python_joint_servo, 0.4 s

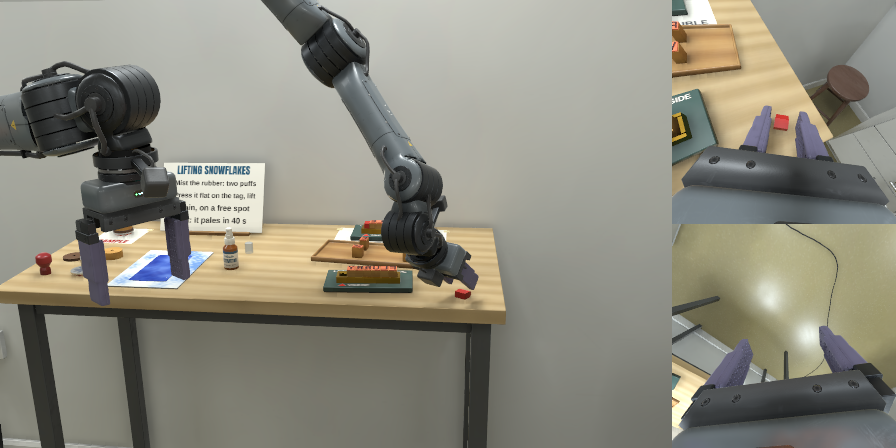R joints 9 -7 -16 92 -18 -103 -154, 459 -66 217, 1 1 -100, 16 -99 -1, 94. L joints 26 34 -57 45 -38 -74 -8, 367 553 41, -18 77 -62, 97 23 0, 36. Torso joints 736. Base. Camera 1224 -326 507, -78 55 -28, 58 81 -3
right.servo_j([0.165, -0.130, -0.285, 1.604, -0.311, -1.800, -2.693])
right.gripper.move(0.094)
left.servo_j([0.452, 0.601, -0.999, 0.779, -0.656, -1.297, -0.131])
left.gripper.move(0.036)
torso.move(0.736)
base.move(0.000, 0.000, 0.000)

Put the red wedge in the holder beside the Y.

left.servo_j([0.457, 0.591, -1.012, 0.758, -0.641, -1.286, -0.138])
